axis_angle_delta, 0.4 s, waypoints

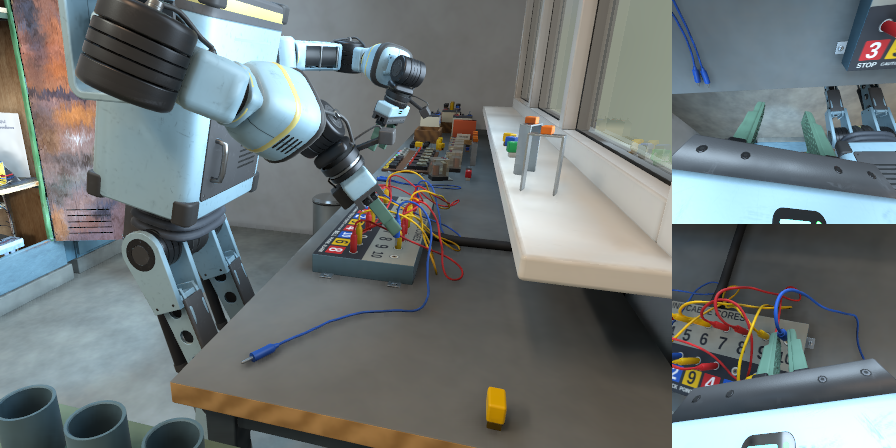R 455 -190 94, 58 24 -78, 38 -92 0, 11. L 332 337 148, -35 6 -94, -30 -95 5, 52. Base. Camera 559 -946 347, -25 92 -32, 96 26 2

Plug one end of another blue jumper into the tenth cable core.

right position: 0.1 -0.1 -1.5; rotation: 0.47 -0.79 -0.39 0.3; gripper: 0.0
left position: -0.8 9.6 -0.7; rotation: 0.34 0.94 0.04 11.7
